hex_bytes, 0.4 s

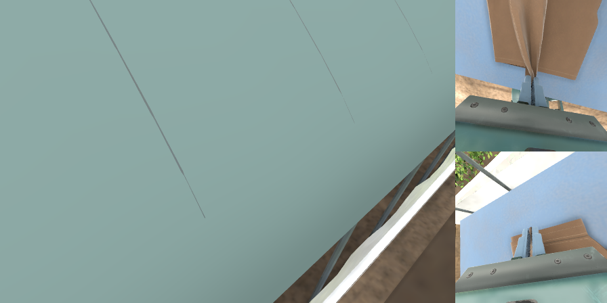R 403 980 1067, 59 76 -28, -73 34 -60, 6. L 70 929 1361, 9 99 6, -77 11 -63, 4. Base. Camera 1065, 1 66 75, 100 -2 0

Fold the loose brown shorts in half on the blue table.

7BE8DF866800800800EF47FE97A9547DC7FD7FCFFF800800800
